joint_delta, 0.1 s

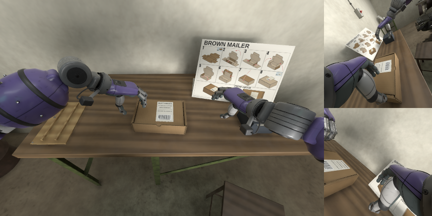R joints 57 75 -50 128 17 -38 61, 506 -227 939, 41 12 -91, 87 25 43, 62, tips 15 8 124, 21 85 125, 4 85 125, -12 86 122. L joints 78 51 -52 110 80 -62 -15, 494 108 944, 5 -8 -100, -45 89 -9, 62, tips 15 -9 124, 21 -85 125, 4 -86 126, -13 -86 122. Torso joints 427. Base. Head 0 48. Camera 167 0 1307, 67 0 -74, 0 -100 0

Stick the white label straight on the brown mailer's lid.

R500500500500500499499501t500501500i500500500m500500500r500500500 L450592549511555550463501t500500500i500500500m500500500r500500500 B500500500 E500499
